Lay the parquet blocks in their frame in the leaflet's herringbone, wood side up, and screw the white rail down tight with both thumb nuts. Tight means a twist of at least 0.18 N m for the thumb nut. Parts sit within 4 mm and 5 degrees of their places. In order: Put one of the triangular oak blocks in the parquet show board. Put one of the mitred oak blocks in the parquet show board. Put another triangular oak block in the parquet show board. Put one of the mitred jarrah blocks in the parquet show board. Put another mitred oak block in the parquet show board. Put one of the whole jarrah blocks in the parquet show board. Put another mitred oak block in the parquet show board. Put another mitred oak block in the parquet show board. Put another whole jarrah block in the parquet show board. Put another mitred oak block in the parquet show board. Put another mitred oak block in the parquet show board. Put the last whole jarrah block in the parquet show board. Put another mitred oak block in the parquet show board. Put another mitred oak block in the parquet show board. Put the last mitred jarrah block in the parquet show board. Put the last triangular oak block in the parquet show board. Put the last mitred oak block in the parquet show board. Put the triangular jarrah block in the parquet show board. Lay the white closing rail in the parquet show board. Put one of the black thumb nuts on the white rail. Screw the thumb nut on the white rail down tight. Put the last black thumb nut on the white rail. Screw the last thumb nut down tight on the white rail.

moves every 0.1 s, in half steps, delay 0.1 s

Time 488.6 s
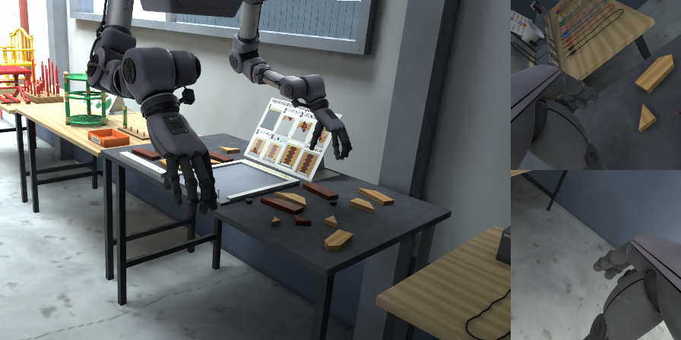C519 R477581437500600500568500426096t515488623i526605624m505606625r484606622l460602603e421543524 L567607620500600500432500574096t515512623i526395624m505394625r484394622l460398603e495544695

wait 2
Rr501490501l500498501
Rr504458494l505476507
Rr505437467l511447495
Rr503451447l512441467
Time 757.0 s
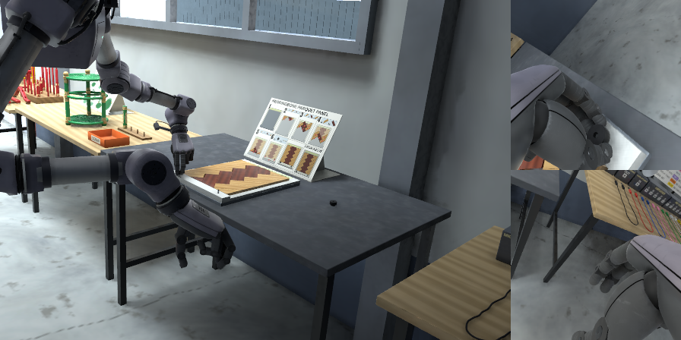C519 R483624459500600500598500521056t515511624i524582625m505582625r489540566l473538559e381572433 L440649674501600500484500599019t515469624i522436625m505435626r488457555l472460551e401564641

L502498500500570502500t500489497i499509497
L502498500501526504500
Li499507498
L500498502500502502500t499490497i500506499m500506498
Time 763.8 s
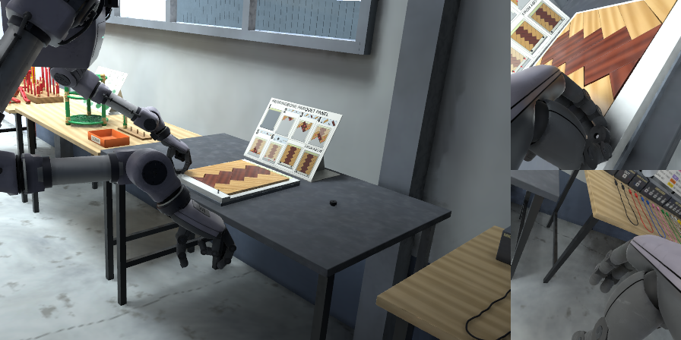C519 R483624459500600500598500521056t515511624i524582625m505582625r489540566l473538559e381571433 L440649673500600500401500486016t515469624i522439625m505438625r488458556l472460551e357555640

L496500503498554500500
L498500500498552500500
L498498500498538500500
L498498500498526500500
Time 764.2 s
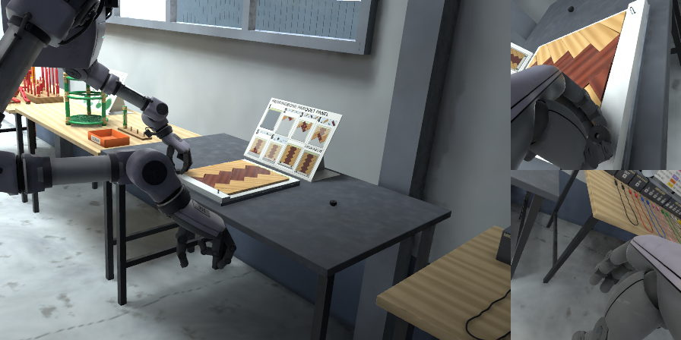C519 R483625459500600500598500521056t515511624i524582625m505582625r489540566l473538559e381572433 L440649674500600501403500523016t516469624i522438625m505439625r488458556l472460551e363552645

L498500500498520502500t503462481i498523490
L498500500500520502500
L498500498500518500500
L498500498500518500500
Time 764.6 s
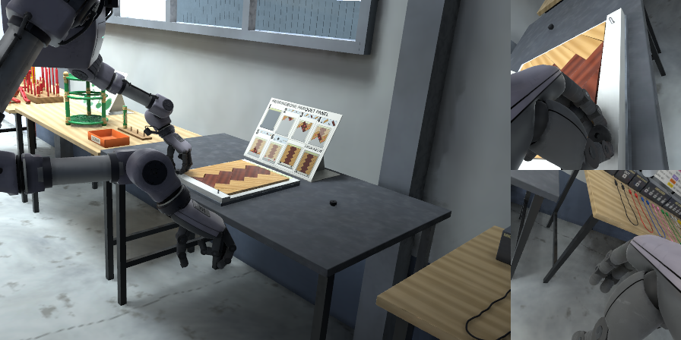C519 R483624459500600500598500521056t515511624i524582625m505582625r489540566l473538559e381571433 L440649674500600500407500537016t517469624i522438625m505439625r488458556l472460551e366553646

L498500500500500500500
Lt501462481
hold
hold
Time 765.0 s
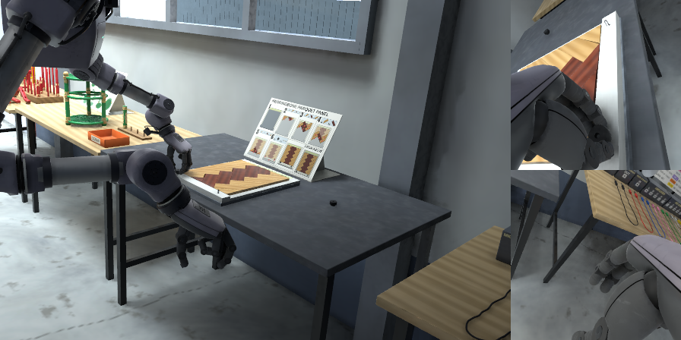C519 R483624459500600500598500521056t515511624i524582625m505582625r489540566l473538559e381571433 L440649674500600500407500538016t517469624i522438625m505439625r488458556l472460551e366553646

hold
L498500500500502500500
L498500498500514500500t500462481
L496500499500524502500
L496500499500526502500
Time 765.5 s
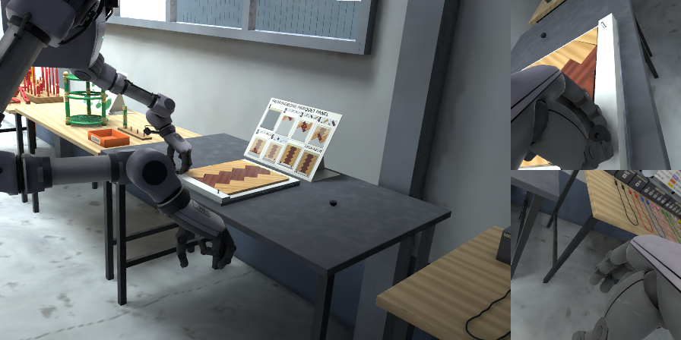C519 R483624459500600500598500521056t515511624i524582625m505582625r489540566l473538559e381571433 L440649674500600500411500546016t516469624i522438625m505439625r488458556l472460551e368554646

L496500499498522500500
L498500498498514500500
hold
hold
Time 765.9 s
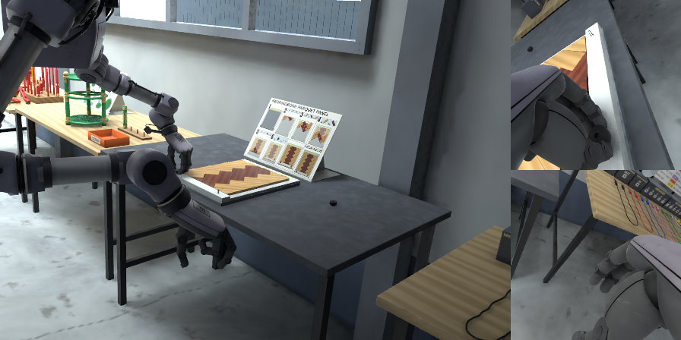C519 R483624459500600500598500521056t515511624i524582625m505582625r489540566l473538559e381571433 L440649674500600500416500554016t516469624i522438625m505439625r488458556l472460551e371555646

L498500498500492500500t499470488i499517494m500515493
L498500500500482500500t499489497i500506498m500505498
L498498500500480500500t500501500i500499500m500499500
L498494500500482500500
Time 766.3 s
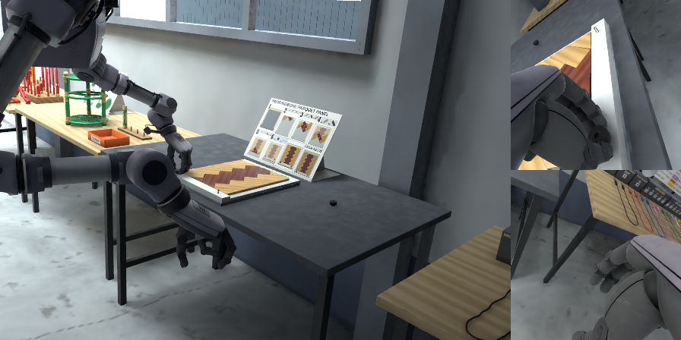C519 R483624459500600500598500521056t515511624i524582625m505582625r489540566l473538559e381571433 L440649674500600500411500545019t516470624i522437626m505437626r488458556l472460551e368554646

L500486500500488500500
L500474500t500500499i500500499m500501499
L500462502t500503500i500498500m500499499
L504458499i500497500r500500501l500500501
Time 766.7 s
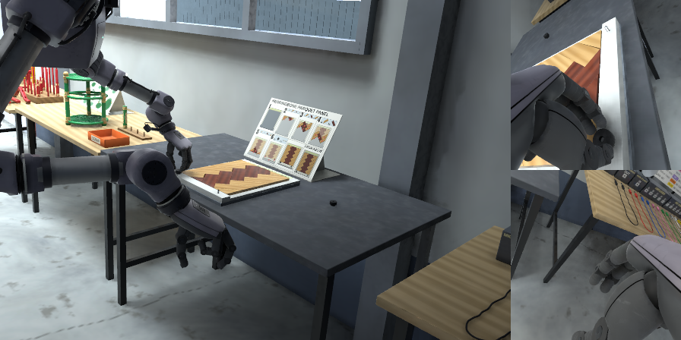C519 R483624459500600500598500522056t515511624i524582625m505582625r489540566l473538559e381571432 L440644674500600500408500540021t516472624i522436625m505436625r488458556l472460551e365548649

L526470484500494500500t500505500i500495500m500495500r500501505l500501504
L554482469500488500500t500506500i501493500m500492500r500501505l500501504
L583486455500482500500r500501505l500501505
L602484448500476500500r500501505l500501504
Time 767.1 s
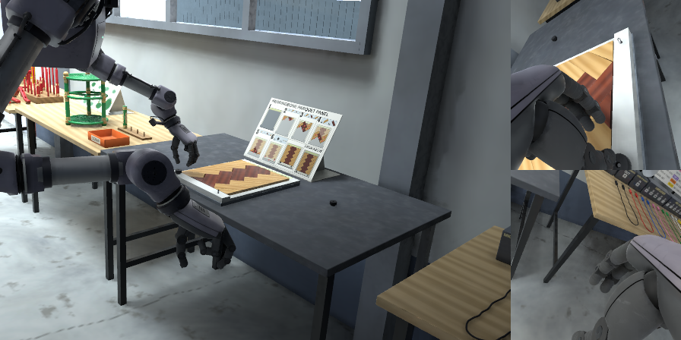C519 R483625459500600500598500521056t515511624i524582625m505582625r489540566l473538559e381572433 L450639668500600500406500533035t516478624i523428625m505428625r488459561l473461555e365551647

L610486445500474500500r500501504l500501503
L614490443502474498500r500501503l500501502
L612494443502474498500t499500501
L610498443502474500500
